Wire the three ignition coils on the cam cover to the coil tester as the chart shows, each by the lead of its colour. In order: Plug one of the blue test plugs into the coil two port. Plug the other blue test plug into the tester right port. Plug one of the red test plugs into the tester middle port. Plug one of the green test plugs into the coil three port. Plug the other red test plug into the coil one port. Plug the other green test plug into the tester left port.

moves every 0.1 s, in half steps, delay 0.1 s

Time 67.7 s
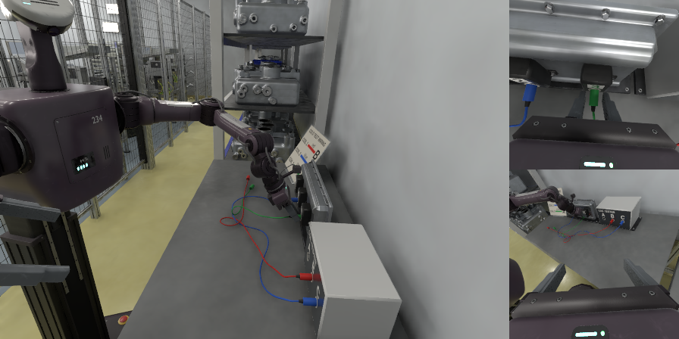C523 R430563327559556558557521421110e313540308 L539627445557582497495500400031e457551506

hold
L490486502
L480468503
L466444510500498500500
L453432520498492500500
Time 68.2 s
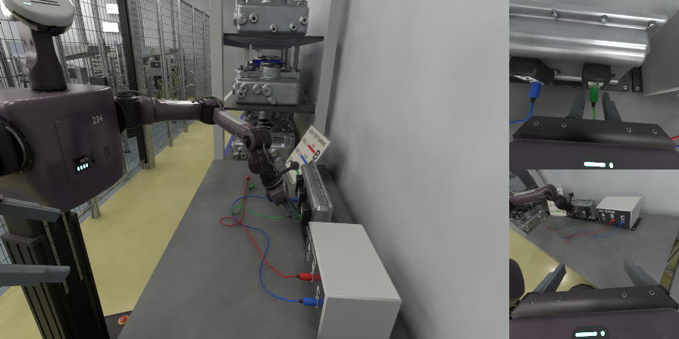C523 R430563327559556558557521421110e313540308 L536622445557582497495500400031e456550508

L450450550494480500500
L456480580492470500500
L465502596490466500500
L469512596486464503500e452498550
L468516594484464503500e448498551
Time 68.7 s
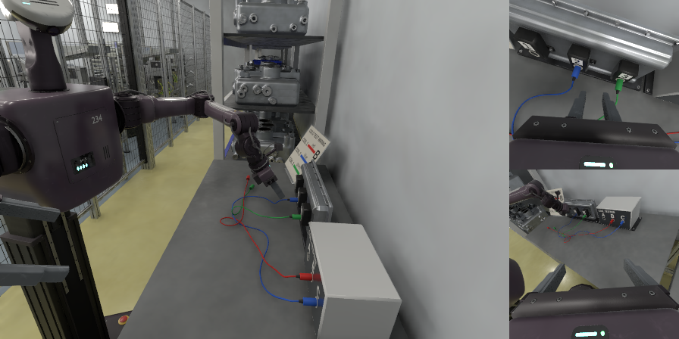C523 R430563327559556558557521421110e313540308 L525614463556583504519493402031e446547520

L468514592484466501500e442500549
L468514594484466499500
L468514594484466499500
L468514594486464499500
L468514594488464499500
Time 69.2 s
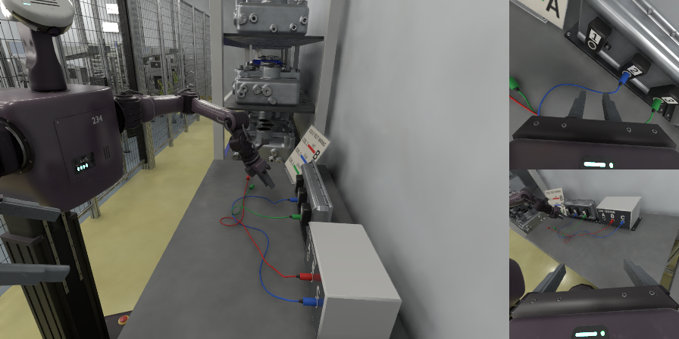C523 R430563327559556558557521421110e313540308 L517619489554584510550478416031e429547534

L468514594492464498500
L468514592496462498500
L468514592498462500500
L468512590502462502500
L468512588504464506500
